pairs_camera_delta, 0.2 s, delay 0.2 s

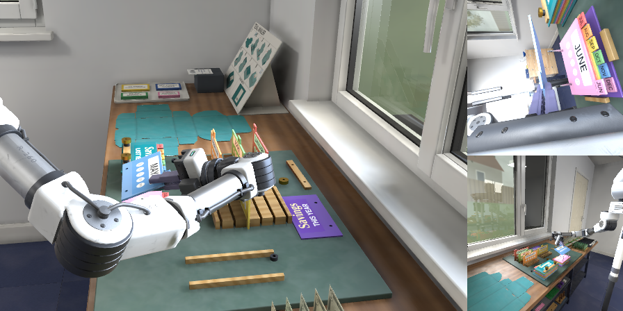R -158 55 1074, -90 10 43, 30 85 44, 3. Base. Camera 627, 2 -92 -40

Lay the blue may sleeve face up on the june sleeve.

position x=-4 y=+18 z=+8 rotation rx=-0.9 ry=-1.7 rz=+3.8 grip=-3
